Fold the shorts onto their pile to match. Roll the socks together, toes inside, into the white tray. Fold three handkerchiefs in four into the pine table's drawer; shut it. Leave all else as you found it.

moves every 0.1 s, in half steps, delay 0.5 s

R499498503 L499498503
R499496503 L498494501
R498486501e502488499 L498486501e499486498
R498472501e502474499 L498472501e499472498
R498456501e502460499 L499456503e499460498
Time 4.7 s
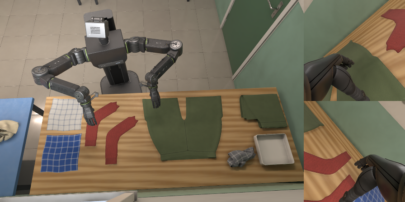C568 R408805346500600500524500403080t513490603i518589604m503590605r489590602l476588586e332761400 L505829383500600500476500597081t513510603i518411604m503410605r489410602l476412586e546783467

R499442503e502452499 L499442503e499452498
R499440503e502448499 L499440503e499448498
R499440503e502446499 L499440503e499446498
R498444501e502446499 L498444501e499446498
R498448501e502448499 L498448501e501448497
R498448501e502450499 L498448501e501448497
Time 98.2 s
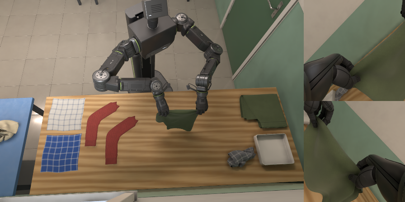C568 R522779346505599488538486408000t518540601i517555606m503551604r490545601l477548592e435732376 L572779347501599486496514599003t514466603i517449606m504452606r490456602l476456592e603761442

B531550500
B534554499
L504498502 B536557499
B537559499
B537560499
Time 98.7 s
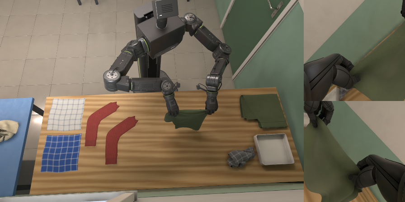C568 R542779346505599487538486408000t518540601i517555606m503551604r490545601l477548592e458732376 L592779347501599486496514599003t514466603i517449606m504452606r490456602l476456592e625761442

B538560499
B537559499
B536557500
B533554500
B531550499
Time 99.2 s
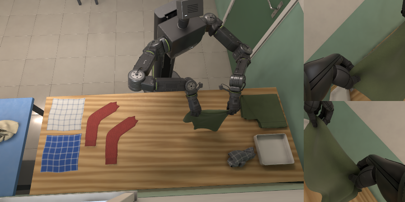C568 R576780345505599487537486408000t518540601i517555606m503551604r490545601l477548592e493732376 L627779347501599486497514599003t514466603i517449606m504452606r490456602l476456592e661761441

B528545499
B524539499
R497498502 B520532500
B515525500
B511517500
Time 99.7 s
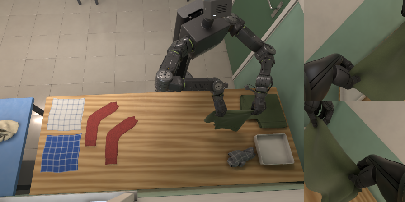C568 R609780345505599487537486408000t518540601i517555606m503551604r490545601l477548592e521732376 L659779346500599486497514599003t514466603i517449606m504452606r490456602l476456592e689761441

B506509499
hold
hold
hold
hold
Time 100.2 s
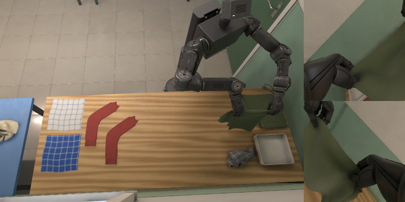C568 R632779345505599487537486408000t518540601i517555606m503551604r490545601l477548592e544732376 L682779346500599486497514599003t514466603i517449606m504452606r490456602l476456592e712761441

hold
hold
hold
hold
hold
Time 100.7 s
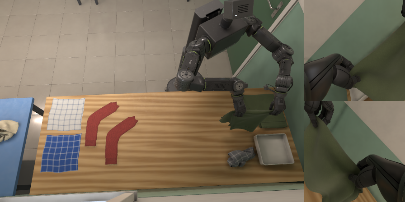C568 R633779345505599487537486408000t518540601i517555606m503551604r490545601l477548592e546732376 L683779346501599486497514599003t514466603i517449606m504452606r490456602l476456592e715761440

hold
hold
hold
hold
R516498507496500498500 L516498507496500500500
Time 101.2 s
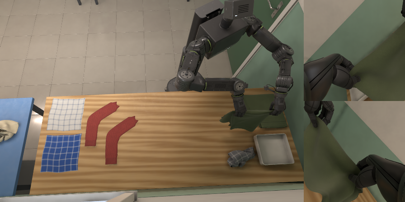C568 R634779345505599487537486408000t518540601i517555606m503551604r490545601l477548592e546732376 L684779346501599486497514599003t514466603i517449606m504452606r490456602l476456592e715761440

R535496507491498496500 L535498507491498501500
R555496509487496494500 L556498510486498499500
R566496508484496493500 L568498512484498501500
R574498509483496492500 L576498512479498501500
R579498510482494490500 L582498511477498500500
R585498511479494489500e581480490 L587498512477498500500
R590498513477494489500e590476494 L593500513477498500500
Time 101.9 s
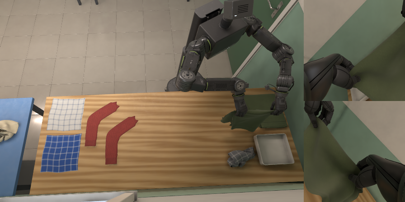C568 R638779345507598483537482409000t518540601i517555606m503551604r490545601l477548592e550731374 L688779346501598482497518598003t514466603i517449606m504452606r490456602l476456592e717762443

R594496512475494487500e594482496 L597498516475496501500
R596498511475494487500e594496496 L598498515472496501500
R596498511475494487500e596492504 L598500515472496501500
R593498511475492487500e598490510 L597500513474496500500m501514493
R592498512477492489500e593500511 L594500512474496500500
